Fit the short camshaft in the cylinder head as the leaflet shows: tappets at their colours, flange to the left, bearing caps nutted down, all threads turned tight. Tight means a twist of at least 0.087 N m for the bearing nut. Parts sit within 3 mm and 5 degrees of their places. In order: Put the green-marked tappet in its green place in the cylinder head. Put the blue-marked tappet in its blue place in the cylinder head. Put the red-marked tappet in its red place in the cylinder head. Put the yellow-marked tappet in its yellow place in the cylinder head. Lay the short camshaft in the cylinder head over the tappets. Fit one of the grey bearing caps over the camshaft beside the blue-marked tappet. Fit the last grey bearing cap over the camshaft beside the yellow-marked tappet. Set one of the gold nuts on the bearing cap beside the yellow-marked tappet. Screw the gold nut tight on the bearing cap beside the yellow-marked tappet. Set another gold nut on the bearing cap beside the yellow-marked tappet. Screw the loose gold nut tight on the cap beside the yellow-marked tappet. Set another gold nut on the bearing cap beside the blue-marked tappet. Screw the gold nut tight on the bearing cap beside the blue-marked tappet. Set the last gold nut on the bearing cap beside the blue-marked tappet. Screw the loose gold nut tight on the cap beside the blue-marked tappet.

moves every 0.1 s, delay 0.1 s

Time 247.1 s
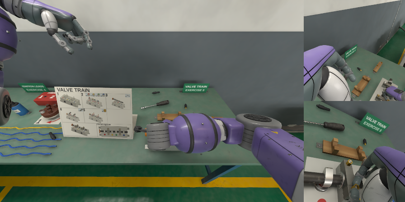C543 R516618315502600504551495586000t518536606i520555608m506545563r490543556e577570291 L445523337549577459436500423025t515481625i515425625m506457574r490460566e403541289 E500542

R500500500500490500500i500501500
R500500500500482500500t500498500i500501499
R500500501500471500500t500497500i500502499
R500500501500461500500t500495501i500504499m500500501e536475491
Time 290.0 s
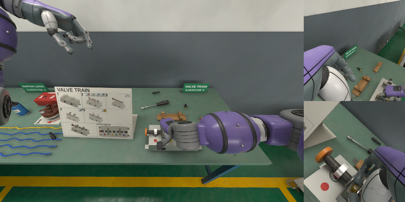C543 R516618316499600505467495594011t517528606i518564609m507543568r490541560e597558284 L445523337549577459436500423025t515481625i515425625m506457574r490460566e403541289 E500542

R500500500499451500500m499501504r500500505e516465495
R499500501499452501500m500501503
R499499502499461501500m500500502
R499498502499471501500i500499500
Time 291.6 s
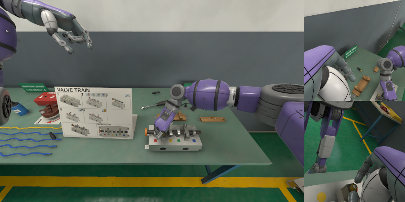C543 R514617316496600497432495427009t518530607i518564608m506543574r490541566e584547296 L445523337548577459436500423025t515481625i515425625m506457574r490460566e403540289 E500542

R500500499501450499500
R500500500501450499500e456490515
R501501499500452499500
R501500500501456499500e468491507
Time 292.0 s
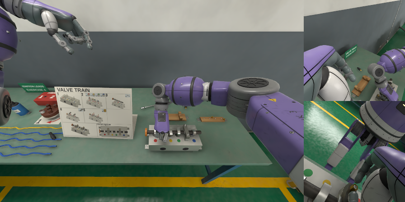C543 R514618315499600495505495400009t518530607i518564608m506543574r490541566e567546303 L445523337548577459436500423025t515481625i515425625m506457574r490460566e403540289 E500542

R501501499501465499500
R501501500501475499500
R500501499500487500500
R500500500500496500500
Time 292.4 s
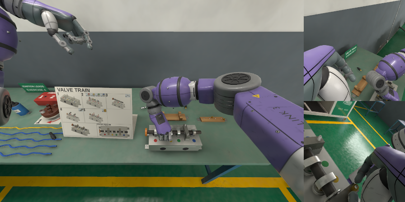C543 R515618315502600496546495411009t518530607i518564608m506543574r490541566e557544305 L445523337549577459436500423025t515481625i515425625m506457574r490460566e403541289 E500542

hold
hold
Rt500503500i501496500
Rt500504500i501495500
Rt500504500i501495500
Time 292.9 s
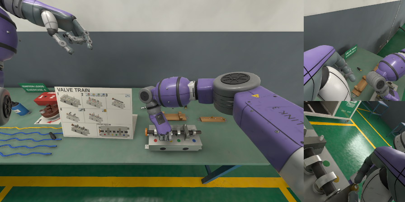C543 R515618315502600496549495413006t518531607i518562608m506543574r490541566e556544305 L445523337549577459436500423025t515481625i515425625m506457574r490460566e403541289 E500542

Rt500503500i500495500
Ri500495500
Rt500502500i500497500
Rt500498499i500498499
Rt501502498i501495497m500500498r500500499
Rt501506496i502492495m500500497r500500497
Rt501508496i502491495m500500497
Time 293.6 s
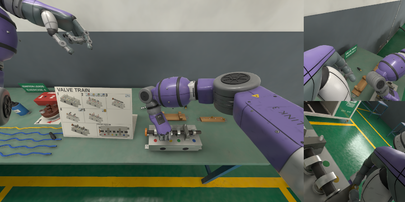C543 R515618315502600496549495413001t518534606i518557608m506543574r490541566e556544305 L445523337549577459436500423025t515481625i515425625m506457574r490460566e403541289 E500542

R500500501500503500500i502490495m500500497r500500497
R500500501500511500500t501508497m500500497r500500497
R500500502500521500500m500500497
R500500502500533500500t501508496m500500497r500500497e519502497
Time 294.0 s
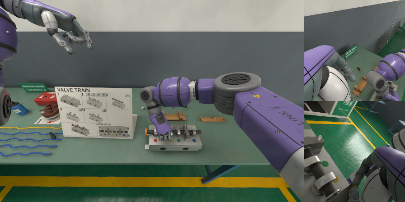C543 R515618315502600496547495412000t518536606i519557608m506543570r490541562e557545305 L445523337549577459436500423025t515481625i515425625m506457574r490460566e403541289 E500542

R500500502500543500500i501490494m500500497
R500500502500549500500m500500497r500501497e536502492
R501500502500551500500
R501500502500552500500m500501498r500501498e545500485
